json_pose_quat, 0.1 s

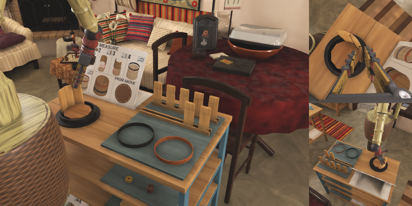R 563 243 147, -24 33 -91, 79 61 1, 24. Base. Camera -274 -741 766, 72 46 -51, 53 -85 -1
{"arm": {"position": [0.563, 0.243, 0.147], "rotation": [0.186, -0.431, -0.877, -0.099], "gripper": 0.024}, "base": [0.000, 0.000, 0.000]}

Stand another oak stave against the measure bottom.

{"arm": {"position": [0.566, 0.228, 0.183], "rotation": [0.190, -0.395, -0.894, -0.091], "gripper": 0.032}}
